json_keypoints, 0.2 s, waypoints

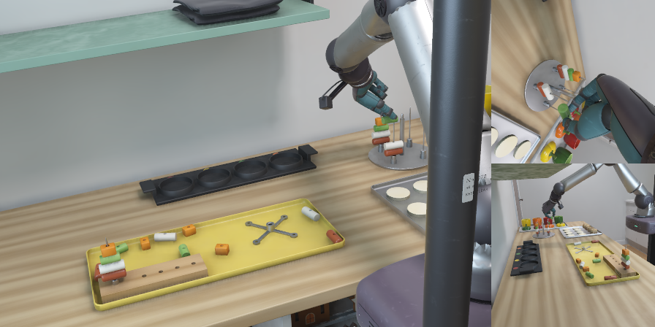R 654 -192 973, -25 -68 -68, 96 -10 -26, 4, tips 15 32 124, 16 58 126, 7 44 69, -10 41 61, -21 40 55. Base. Camera -553 526 1498, 87 -26 -41, -32 -94 -9
{"arm": {"points": [684.8, -110.0, 1054.7, 642.6, -190.9, 975.8, 666.1, -193.2, 969.4], "thumb": [15.2, 31.7, 124.3], "index": [15.7, 58.3, 125.5], "middle": [6.7, 43.9, 68.5], "ring": [-10.1, 41.0, 61.1], "little": [-21.4, 39.8, 55.4]}, "base": [0.0, 0.0, 0.000]}

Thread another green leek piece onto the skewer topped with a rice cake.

{"arm": {"points": [716.7, -140.0, 1055.9, 674.8, -220.3, 976.4, 693.9, -222.6, 971.2], "thumb": [15.2, 36.7, 123.4], "index": [16.1, 54.6, 124.4], "middle": [6.7, 43.9, 69.5], "ring": [-10.2, 41.1, 61.6], "little": [-20.8, 39.5, 55.8]}, "base": [-0.5, 0.3, 0.000]}
